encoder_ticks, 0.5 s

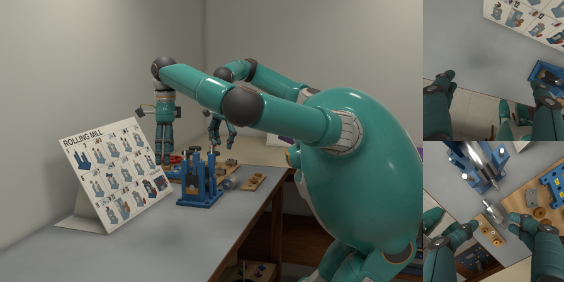R joints 126 75 -79 125 -70 89 -54, 399 -160 973, 1 -2 -100, 67 -74 2, 52, tips 0 -35 145, 12 34 146, -12 34 147. L joints 122 71 -72 90 -74 102 -41, 536 229 1030, 0 0 -100, 0 -100 0, 126, tips 0 75 145, 12 -74 147, -12 -74 147. Torso joints 393. Base. Camera 313 1592 1369, 7 -97 -22, -100 -7 -1
3484,2896,1150,3470,1256,3059,1434,52,0,-35,145,12,34,146,-12,34,147,3438,2851,1224,3069,1208,3211,1580,126,0,75,145,12,-74,147,-12,-74,147,393,0,0,2048

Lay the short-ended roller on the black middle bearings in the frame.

3342,2946,1111,3582,1109,2959,1117,52,0,-35,145,12,34,146,-12,34,146,3438,2851,1224,3068,1207,3212,1580,126,0,75,145,12,-74,147,-12,-74,147,392,0,0,2048
